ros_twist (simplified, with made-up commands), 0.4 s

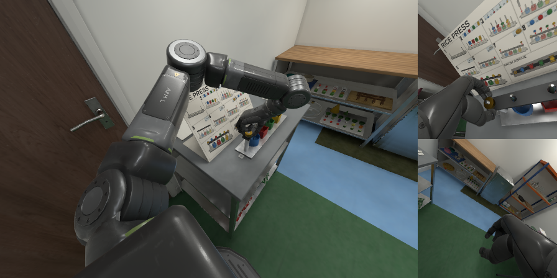R 475 -371 323, 0 0 -100, 100 0 0, 12, tips 14 28 125, 15 66 126, 6 43 74, -10 41 66, -22 39 60. L 478 304 128, 0 0 -100, 42 -91 0, 28, tips 15 -26 125, 24 -68 125, 6 -69 125, -10 -40 66, -22 -39 59. Base. Head 50 41. Camera 98 63 521, 42 58 -70, 76 -64 -8

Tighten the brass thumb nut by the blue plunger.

right_twist: {linear: {x: -0.002, y: 0.002, z: 0.001}, angular: {x: 0.00, y: 0.00, z: 0.00}}
right_gripper: {position: 0.012}
right_thumb: {thumb_x: 0.000, thumb_y: 0.000, thumb_z: 0.000}
right_index: {index_x: 0.000, index_y: 0.000, index_z: 0.000}
right_middle: {middle_x: 0.000, middle_y: 0.000, middle_z: 0.000}
right_ring: {ring_x: 0.000, ring_y: 0.000, ring_z: 0.000}
right_little: {little_x: 0.000, little_y: 0.000, little_z: 0.000}
left_twist: {linear: {x: -0.002, y: 0.003, z: 0.000}, angular: {x: 0.01, y: 0.01, z: 0.09}}
left_gripper: {position: 0.007}
left_thumb: {thumb_x: 0.003, thumb_y: -0.030, thumb_z: -0.010}
left_index: {index_x: -0.003, index_y: 0.013, index_z: -0.005}
left_middle: {middle_x: 0.000, middle_y: 0.012, middle_z: -0.005}
left_ring: {ring_x: 0.001, ring_y: 0.000, ring_z: -0.006}
left_little: {little_x: 0.001, little_y: -0.001, little_z: -0.007}
cmd_vel: {linear: {x: 0.000, y: 0.000}, angular: {z: 0.000}}
head: {pan: 0.00, tilt: 0.00}
